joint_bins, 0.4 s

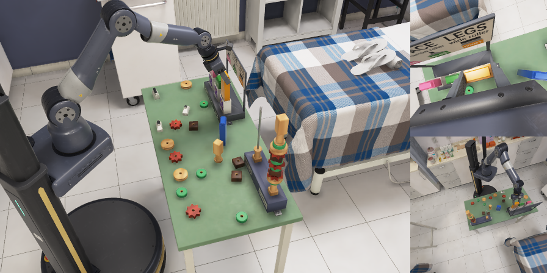R joints 27 51 64 -10 40 21, 630 -322 969, 33 -30 -90, -67 -74 0, 51. Torso joints 527. Base. Camera -528 -1029 1934, 59 42 -69, 55 -83 -4

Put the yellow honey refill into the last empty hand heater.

128 139 132 125 114 132 110 128 128 128 128
